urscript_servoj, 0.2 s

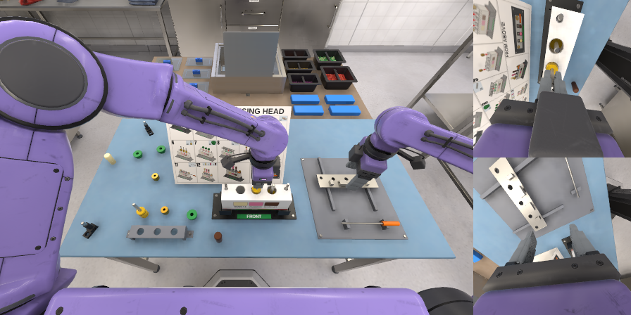R joints 137 78 37 120 -57 -95 -6, 418 -345 178, 0 0 -100, -95 30 0, 67. L joints 131 -7 50 99 -28 -59 -2, 399 -63 169, 1 0 -100, -100 0 -1, 9. Torso joints 813. Base. Head 0 55. Camera 119 1 693, 58 0 -82, 0 -100 0
servoj([2.3868, 1.3564, 0.6442, 2.1013, -0.9963, -1.6584, -0.1008]) # right
rq_move(74) # right
servoj([2.2780, -0.1193, 0.8723, 1.7213, -0.4962, -1.0226, -0.0317]) # left
rq_move(231) # left
set_torso([0.813])
set_base([0.000, 0.000, 0.0000])
set_head([0.0008, 0.9581])

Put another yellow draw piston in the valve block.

servoj([2.3853, 1.3522, 0.6452, 2.0964, -0.9927, -1.6571, -0.1040]) # right
servoj([2.2271, -0.1569, 0.8308, 1.7102, -0.5405, -0.9571, -0.0377]) # left
rq_move(255) # left
set_base([0.000, 0.000, -0.0003])
set_head([0.0013, 0.9554])
